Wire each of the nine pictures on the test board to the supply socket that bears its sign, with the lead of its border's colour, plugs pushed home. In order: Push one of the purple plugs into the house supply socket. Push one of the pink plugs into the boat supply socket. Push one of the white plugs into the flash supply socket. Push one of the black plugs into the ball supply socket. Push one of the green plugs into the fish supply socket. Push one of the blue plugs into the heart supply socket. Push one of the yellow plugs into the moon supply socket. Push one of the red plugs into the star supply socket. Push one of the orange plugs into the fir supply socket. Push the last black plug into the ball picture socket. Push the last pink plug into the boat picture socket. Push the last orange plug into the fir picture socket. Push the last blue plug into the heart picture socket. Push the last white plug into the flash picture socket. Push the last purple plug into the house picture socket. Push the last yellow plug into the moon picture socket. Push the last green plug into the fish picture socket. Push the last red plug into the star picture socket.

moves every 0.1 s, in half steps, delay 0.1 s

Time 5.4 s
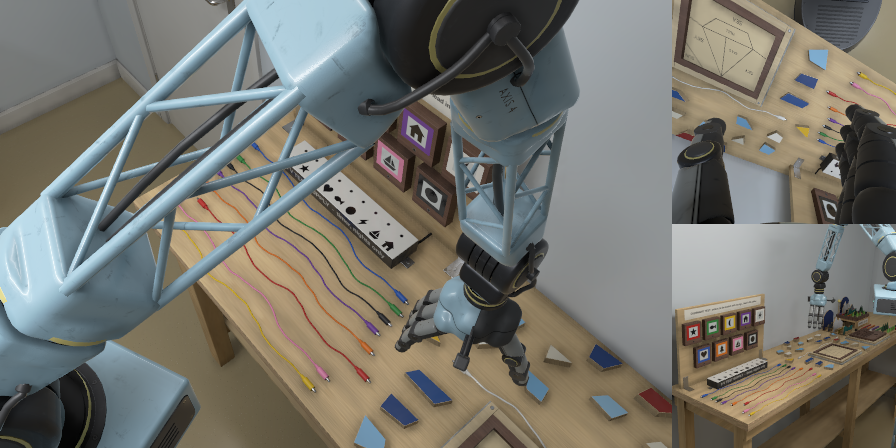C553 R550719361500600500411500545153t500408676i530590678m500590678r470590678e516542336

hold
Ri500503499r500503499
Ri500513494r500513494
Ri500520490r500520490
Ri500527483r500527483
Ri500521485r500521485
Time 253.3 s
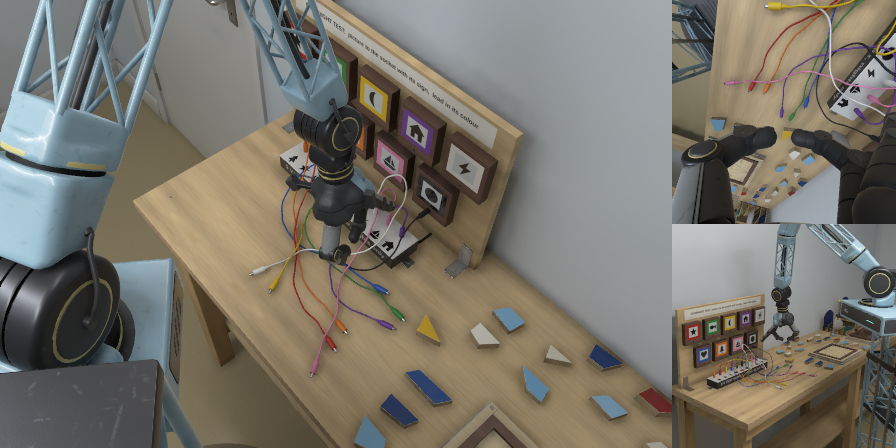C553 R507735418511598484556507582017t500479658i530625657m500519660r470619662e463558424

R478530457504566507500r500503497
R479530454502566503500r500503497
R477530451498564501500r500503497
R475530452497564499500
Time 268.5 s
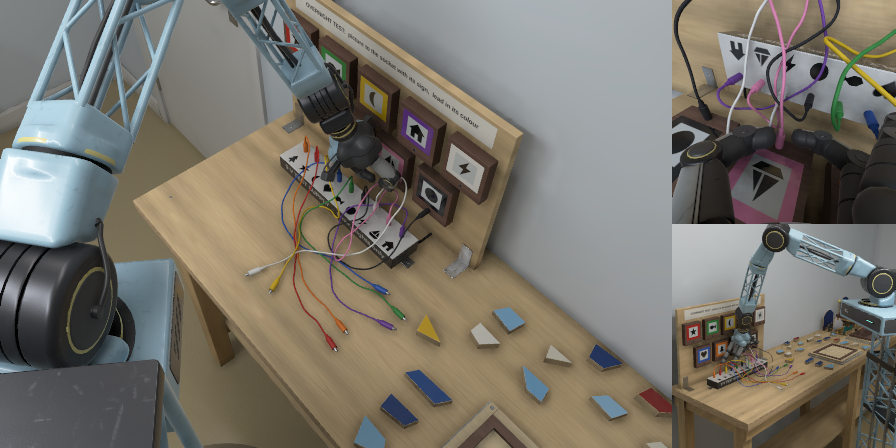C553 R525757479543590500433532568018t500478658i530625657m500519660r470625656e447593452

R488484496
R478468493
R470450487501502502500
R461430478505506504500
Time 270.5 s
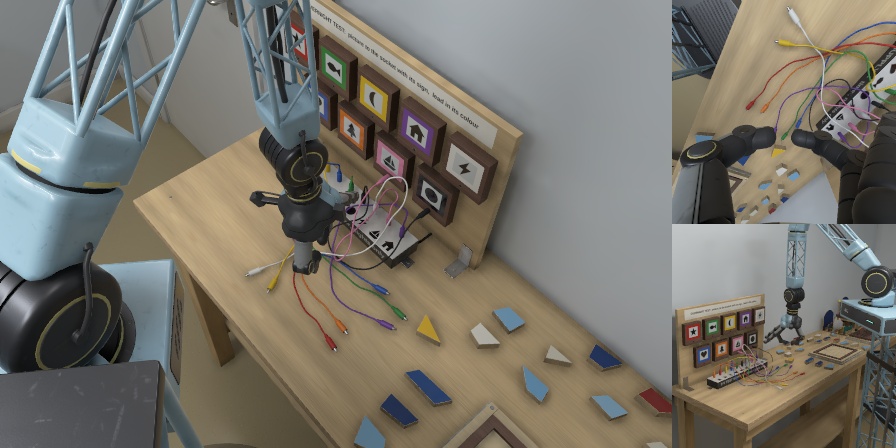C553 R493738414516599497540497592018t500478658i530623658m500519660r470625656e470553415

R499542441478530478500e419564606
R500546442477530477500e418578607
R507554445478532478500e424594606
R517568457484538479500e444610600
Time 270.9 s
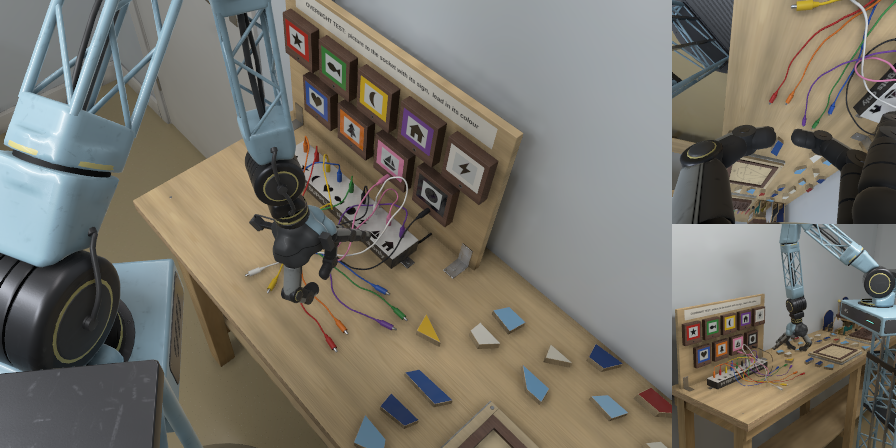C553 R494747402527594478560501580018t500478658i530623658m500519660r470625656e457567435

R528582477492542484500
R538588503502542492500
R540580521508536497500
R534562526510526501500
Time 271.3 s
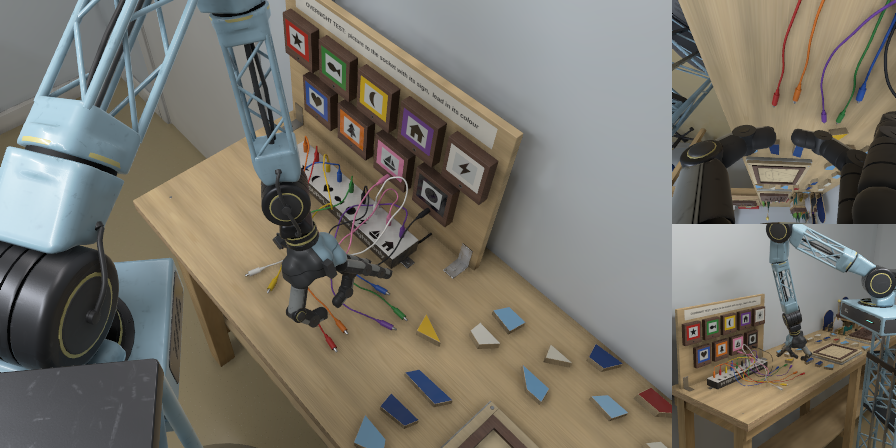C553 R502764403524593472580497560018t500478658i530623658m500519660r470625656e459588446

R522542522510516501500
R511522512
R505508504
hold
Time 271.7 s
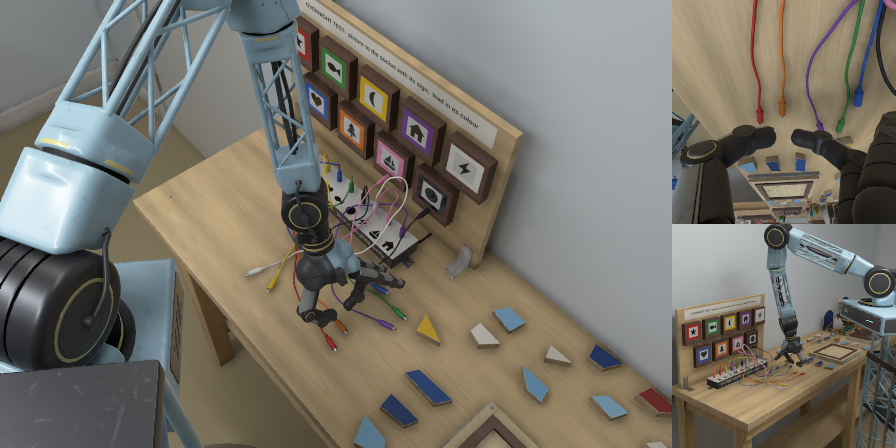C553 R504769405523594474583495556018t500478658i530623658m500519660r470625656e467592445

hold
hold
R497512502502500499500
R494526506504498495500
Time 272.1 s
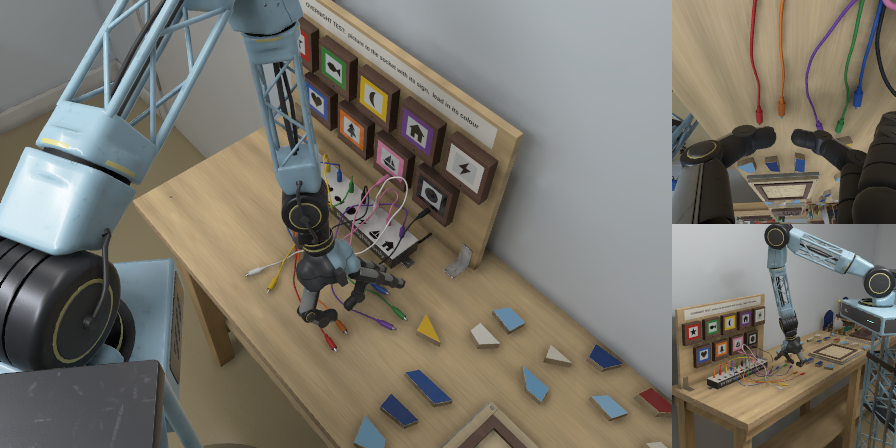C553 R504769405523594474582495556018t500478658i530623658m500519660r470625656e468592444

R491542508504496492500
R492548510506496491500
R491546508506498494500e552542487
R496536505
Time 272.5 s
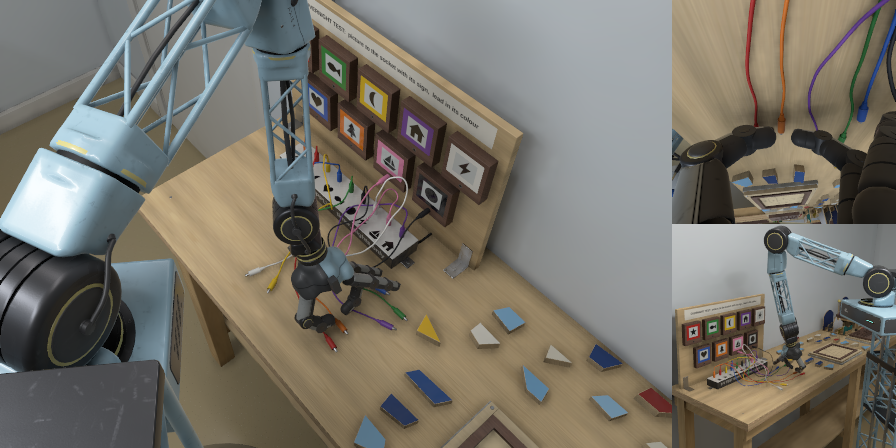C553 R502778407529593478581489558018t500478658i530623658m500519660r470625656e477600443

R499526503502500499500
R500518500
hold
R500504500t500500501
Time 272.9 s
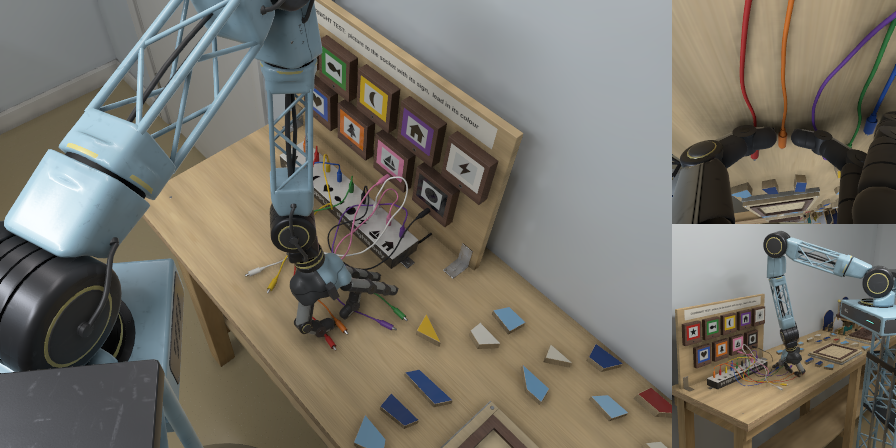C553 R502782407529593478581488558017t500479657i530623658m500519660r470625656e480603443

hold
hold
R498504501
Rt500499502
hold
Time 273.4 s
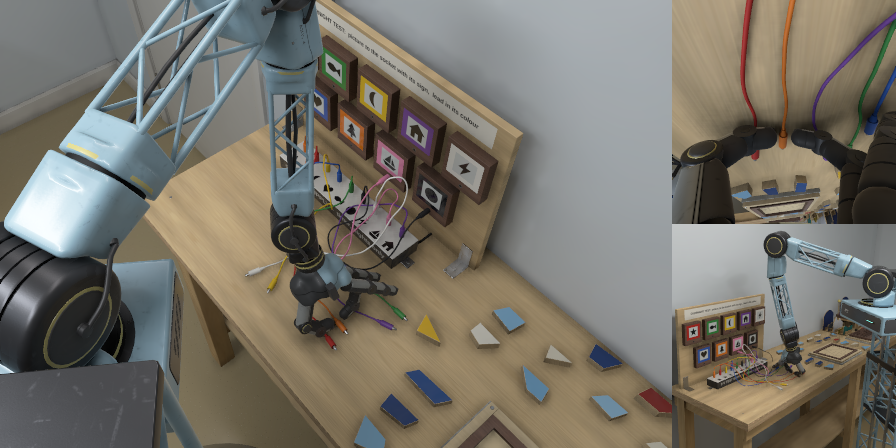C553 R502782407529593478581488558016t500480657i530623658m500519660r470625656e480603443

hold
Rt500502501i500501499m500497500
Rt500504501m500495500
hold
Rt500503501i500502498m500495500
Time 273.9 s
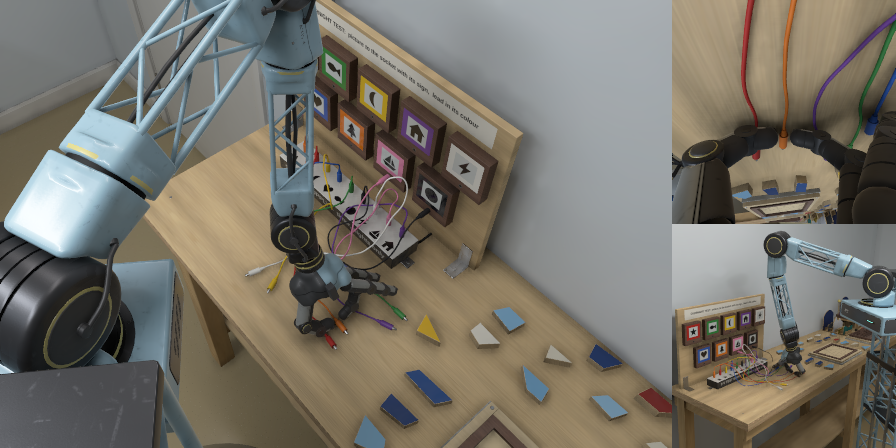C553 R502782407529593479581488558011t500482657i530623659m500516660r470625656e480603443

R501502502t500503501m500495500
Rt500503501m500495500
Rt500503501m500495500
Rt500502499i500502498m500495497r500498502
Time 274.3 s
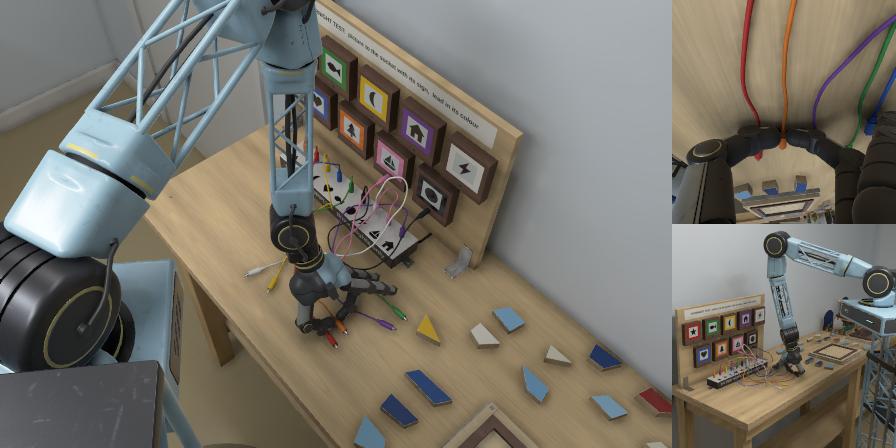C553 R502782407529593479581488558005t500484658i530622659m500512661r470625656e479603443

Rt500505497i500498501m500489494r500493506
Rt500508495i500494505m500485490
Ri500493506m500485491r500493506
Ri500494505r500492506
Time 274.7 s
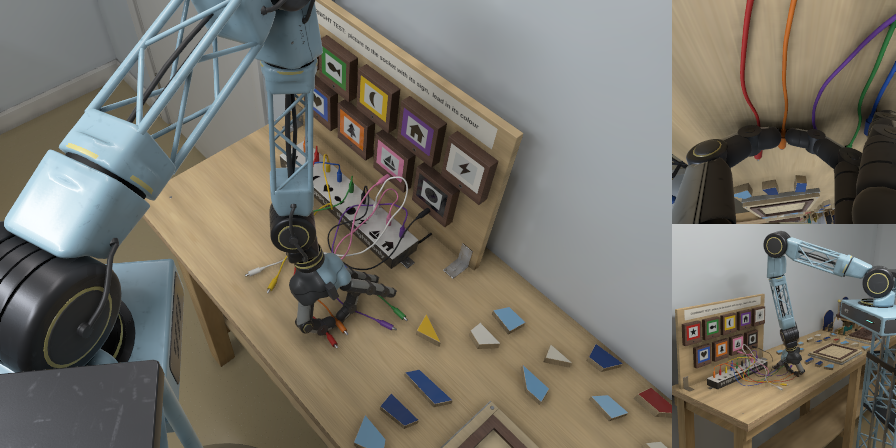C553 R502782407529593479581488558004t500484657i530616665m500512661r470619662e480603443

Ri500494504r500492506
Ri500494504r500492506
R499500498500500500500r500492505
R499492498
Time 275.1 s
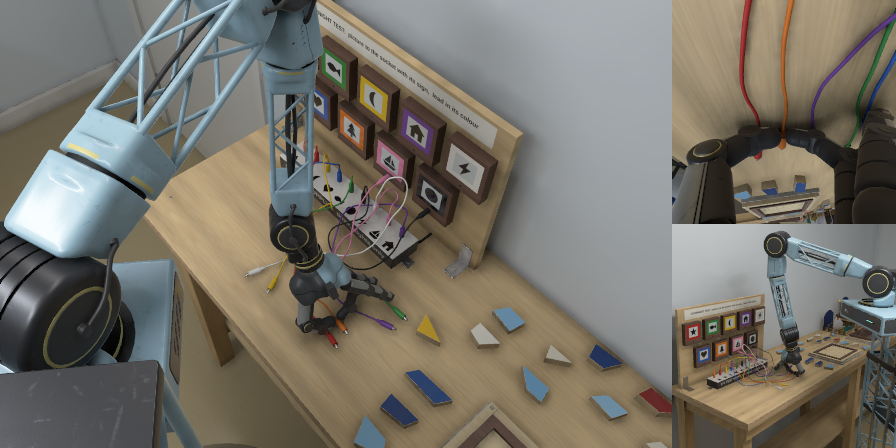C553 R502782408530593479581487558004t500484658i530612668m500512661r470610669e481603442

R498478497
R499462498i500499501r500496502
R500462500t500506497i500501499m500489494r500494503
R499478498t500504498m500492496r500494503
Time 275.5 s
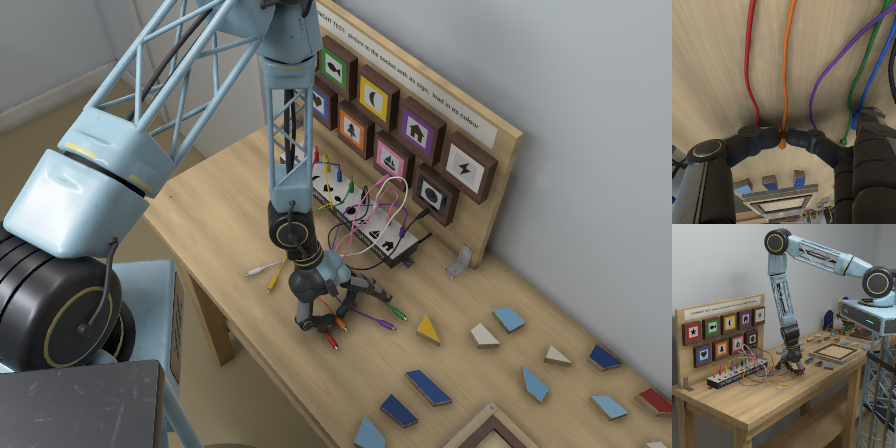C553 R502777408530593479581487558004t500484658i530606672m500512661r470603672e478597441

Rr500495502
Rr500496502
Rr500496502
R500494500t500507496i500507495m500489493r500499500
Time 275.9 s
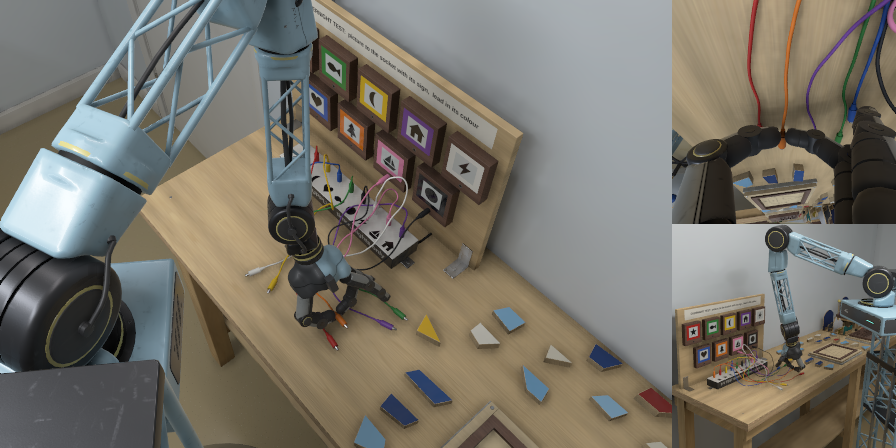C553 R502775407529593479581488558004t500484658i530602674m500511661r470597675e477596442

R500484500t500510494m500484490r500501499
R497466499499498503500i500507496r500501499
R491446494501494509500i500506496r500499500
R484426494504488517500
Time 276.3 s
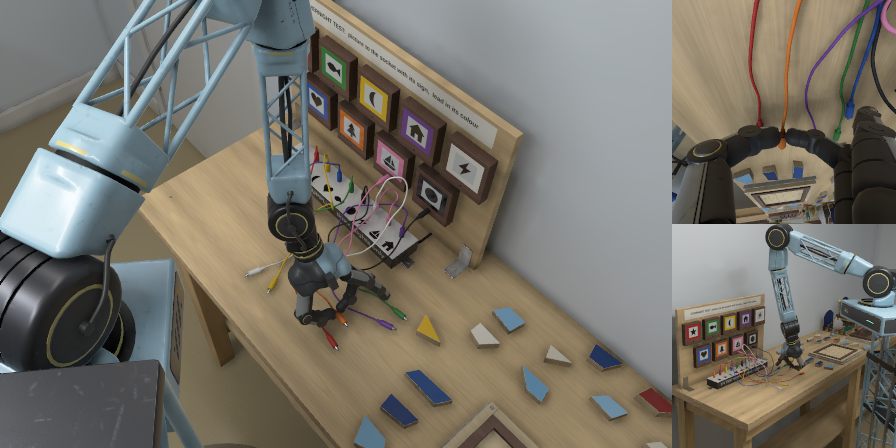C553 R501770407528594479580489559004t500484658i530604673m500511661r470596675e475589439

R481412496505482526500t500511494m500482489r500499501
R479404512505474530500t500514491m500478485
R478400536505464530500t500516490m500475483
R480406561503458527500t500518488i500504497m500473480
